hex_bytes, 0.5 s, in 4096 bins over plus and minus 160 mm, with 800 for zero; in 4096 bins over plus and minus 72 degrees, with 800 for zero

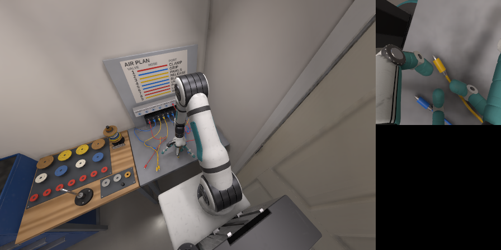R -65 845 438, -5 92 -39, 12 40 91, 33, tips 0 -25 133, 112 -37 129, 14 20 133, -14 20 132, -113 -37 129. Base. Camera 880, 0 77 64, 100 0 0

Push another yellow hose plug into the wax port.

82F7E995280480882ACA0800800800800800800800800800800800800800800800800800800
